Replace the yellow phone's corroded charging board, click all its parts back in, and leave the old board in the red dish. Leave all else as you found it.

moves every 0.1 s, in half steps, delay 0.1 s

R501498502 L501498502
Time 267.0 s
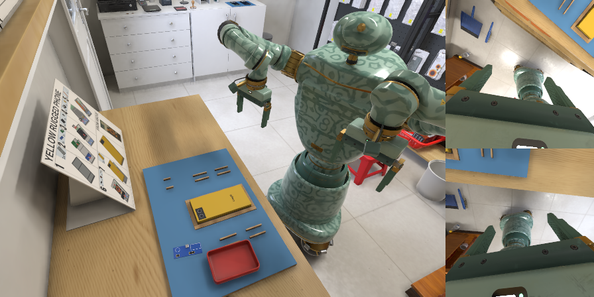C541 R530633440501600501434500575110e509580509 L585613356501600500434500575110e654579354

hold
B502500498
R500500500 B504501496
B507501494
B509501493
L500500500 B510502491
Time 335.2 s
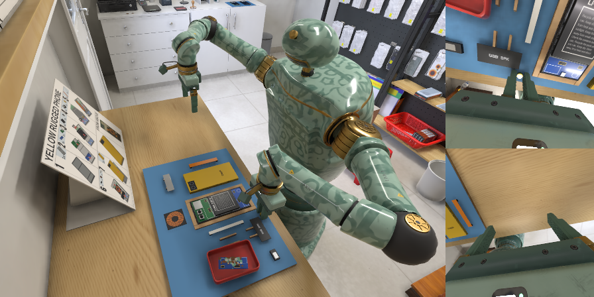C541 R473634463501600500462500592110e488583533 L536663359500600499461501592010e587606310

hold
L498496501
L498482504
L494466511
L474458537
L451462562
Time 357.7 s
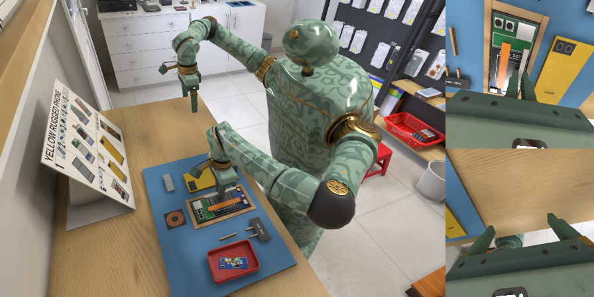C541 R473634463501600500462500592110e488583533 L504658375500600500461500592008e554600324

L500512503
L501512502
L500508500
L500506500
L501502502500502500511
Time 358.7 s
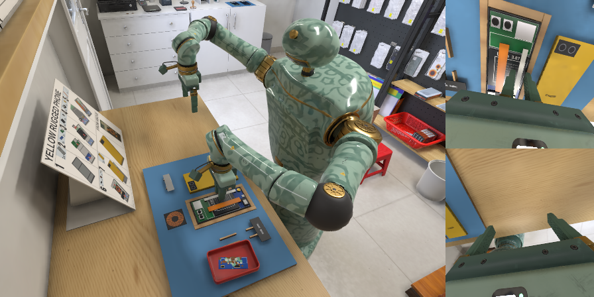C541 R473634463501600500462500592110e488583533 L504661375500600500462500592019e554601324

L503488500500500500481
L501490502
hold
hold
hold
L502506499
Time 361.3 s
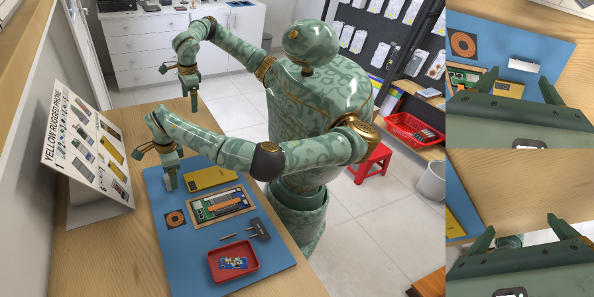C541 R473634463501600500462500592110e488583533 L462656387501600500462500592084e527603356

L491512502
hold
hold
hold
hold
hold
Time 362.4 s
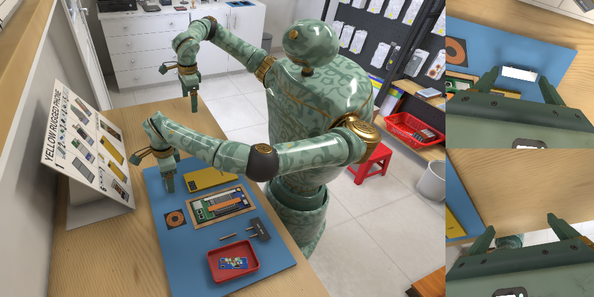C541 R473634463501600500462500592110e488583533 L461662388501600500461501592084e526606357

hold
L502500499
hold
L500500500500500500460
L500500500500500500460
L501498502500500500460
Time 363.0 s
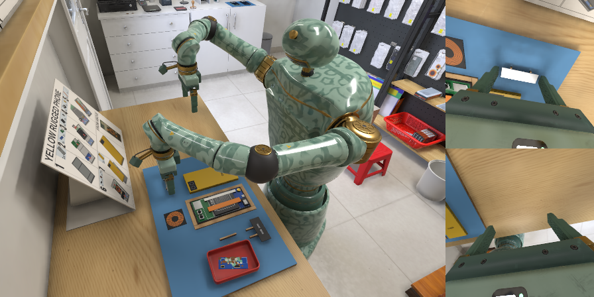C541 R473634463501600500462500592110e488583533 L461663388501600500461500592073e526607357

L503498500500500500490
L504490499500500500490
L509472495500500500490
L527460482
L555460460
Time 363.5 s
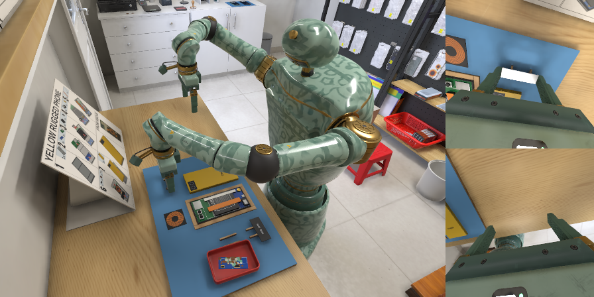C541 R473634463501600500462500592110e488583533 L462659387500600500461500592073e528604354

L577470443
L588482436
L589494438
L589504438
L579510444
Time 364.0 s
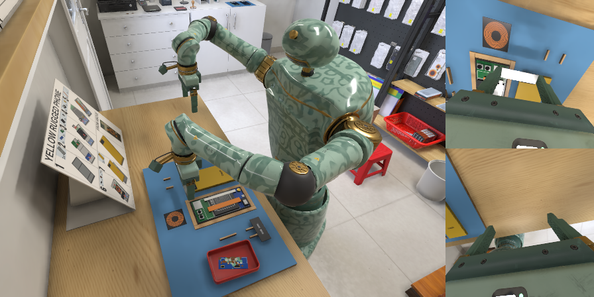C541 R473634463501600500462500592110e488584533 L483654372499600500461500592073e545600331

L561514457
L537516473
L516514488
L505508496
L501504502
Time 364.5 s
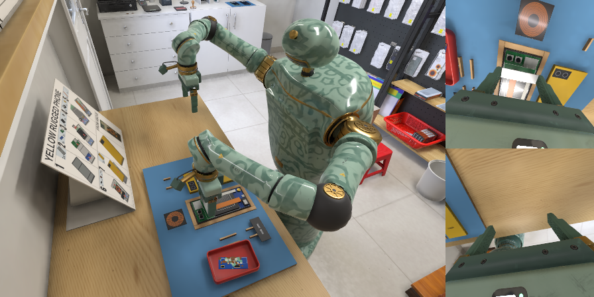C541 R473634463501600500462500592110e488583533 L494657363500600500461500592073e553602324

hold
hold
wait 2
L500506500500502500500
L500512500
L500514500
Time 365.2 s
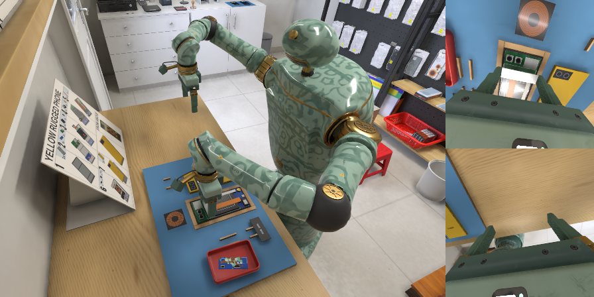C541 R473634463501600500462500592110e488583533 L494659363501600500462500593073e553603324

L501510502
L501510502
L501512502
L500516500
L500520500
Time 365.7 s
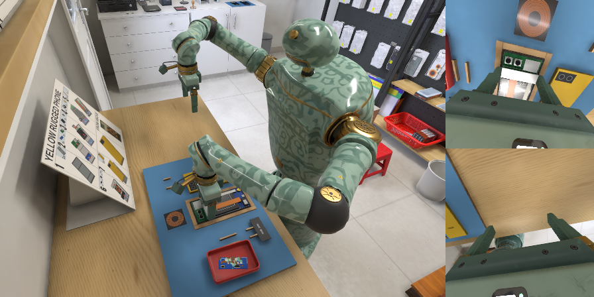C541 R473633463501600500462500592110e488583533 L494661363500600499462501593073e553604324

L501520502
hold
hold
L501510502
L501502502502500499511
hold
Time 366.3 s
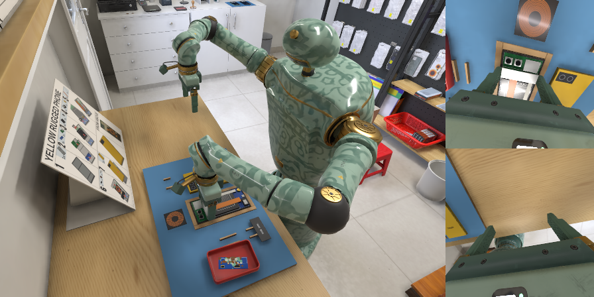C541 R473634463501600500462500592110e488584533 L494661363500600499462501593073e553604324

L501500502
hold
L500494500
L499482498
L492468497
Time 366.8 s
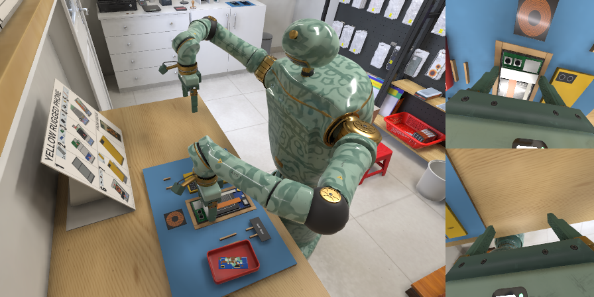C541 R473633463501600500462500592110e488583533 L494661363501600500462500593084e553604324

L464466486
L432472474498500501482
L417488469
L418504471
L434514476
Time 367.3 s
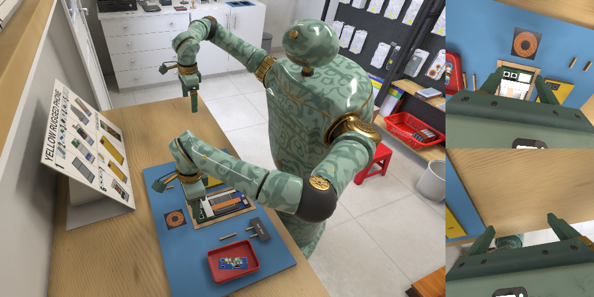C541 R473634463501600500462500592110e488583533 L479655358501600500462501593066e544603332

L454518481
L478516490
L492512497
hold
L500502500
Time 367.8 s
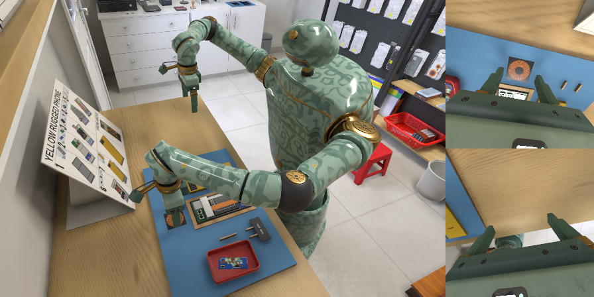C541 R473633463501600500462500592110e488583533 L470659355501600500462501593066e539606336

hold
hold
hold
L503510500500498500500
L503520500
L502522499
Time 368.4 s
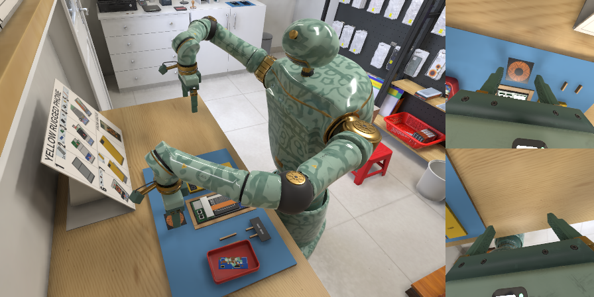C541 R473634463501600500462500592110e488583533 L471661355500600499461501592066e540607335

L502518499501500502500
L503512500
L501504502
hold
hold
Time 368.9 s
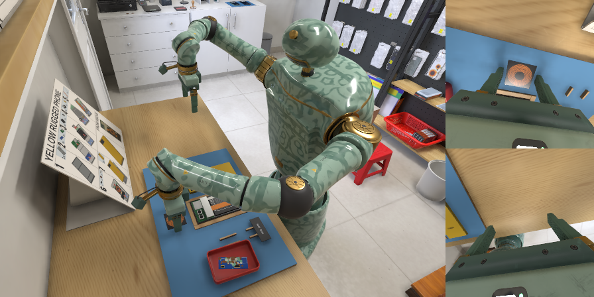C541 R473633463501600500462500592110e488583533 L471664354500600500461500592066e540609335

L501500502500500500460
L501500502500500500460
L500502500500500500460
L500500500500500500490
L503498500500500500490
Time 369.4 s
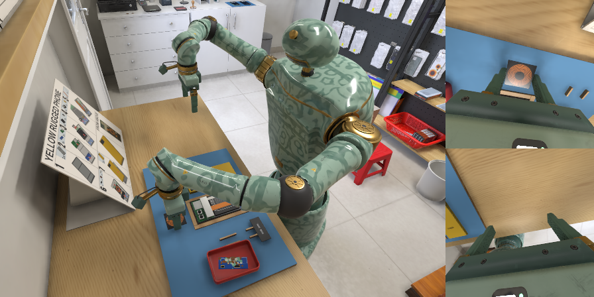C541 R473633463501600500462500592110e488583533 L471664355500600500461500592055e540609335

L506484500500500500490
L514466507
L541456520
L572460530
L590470536
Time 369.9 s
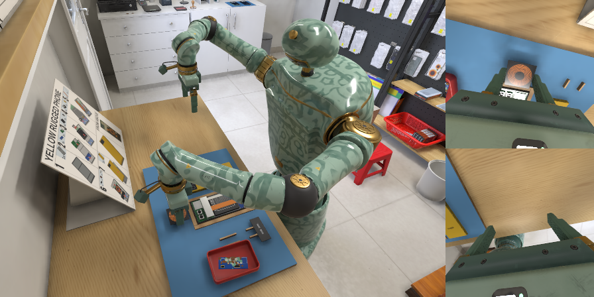C541 R473634463501600500462500592110e488583533 L477657357499600499461500592055e545603330

L597482540
L598492542
L594500540
L576508532
L555512523
